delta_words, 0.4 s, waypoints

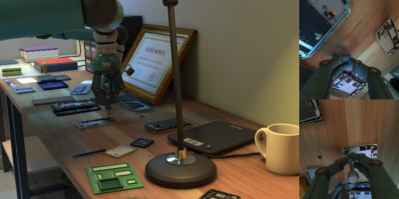R -135 314 1248, 0 100 0, -92 0 -40, 4, tips 0 -10 145, 12 11 146, -12 12 146. L -161 357 1396, -20 95 -23, -34 -29 -90, 0, tips 0 6 145, 12 -4 146, -12 -3 146. Base. Camera 391, -1 25 97, 100 2 0

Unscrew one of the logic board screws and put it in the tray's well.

R left 1 near 2 cw 48 close 4t500520490i500486494m500483492 L right 0t500498499i500502499m500502500 B500500500
